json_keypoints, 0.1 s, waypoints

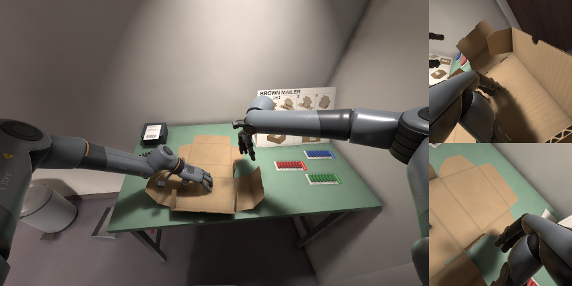R 597 -138 139, -41 -8 -91, 89 17 -42, 67, tips 8 -10 121, 26 72 128, 6 73 130, -15 75 126. L 502 74 16, 1 -3 -100, 0 100 -3, 96, tips 17 13 121, 29 -106 124, 6 -107 125, -18 -107 121. Base. Head -1 45. Camera 128 0 657, 71 -1 -70, -1 -100 0
{"right": {"points": [646.0, -128.3, 247.6, 557.9, -145.4, 156.9, 635.1, -130.5, 120.5], "thumb": [7.9, -10.3, 121.5], "index": [25.7, 72.4, 128.2], "middle": [5.6, 73.4, 129.7], "ring": [-15.0, 74.7, 125.8]}, "left": {"points": [500.2, 78.5, 136.1, 501.6, 132.4, 14.2, 501.4, 16.5, 18.2], "thumb": [17.1, 12.8, 121.2], "index": [29.1, -105.9, 123.5], "middle": [5.6, -107.4, 124.5], "ring": [-18.0, -106.8, 120.9]}, "base": [0.0, 0.0, 0.000], "head": [-0.011, 0.780]}

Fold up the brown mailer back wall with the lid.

{"right": {"points": [649.4, -129.1, 245.1, 554.7, -147.3, 157.7, 644.3, -129.8, 115.1], "thumb": [6.5, -22.1, 116.5], "index": [26.5, 78.3, 128.4], "middle": [5.6, 82.1, 131.3], "ring": [-15.6, 83.2, 126.0]}, "left": {"points": [501.6, 76.9, 123.3, 500.7, 128.6, 2.3, 501.4, 20.9, 4.3], "thumb": [18.1, 7.1, 122.8], "index": [28.8, -105.4, 123.7], "middle": [5.6, -104.9, 126.0], "ring": [-17.8, -106.8, 120.8]}, "head": [-0.020, 0.784]}
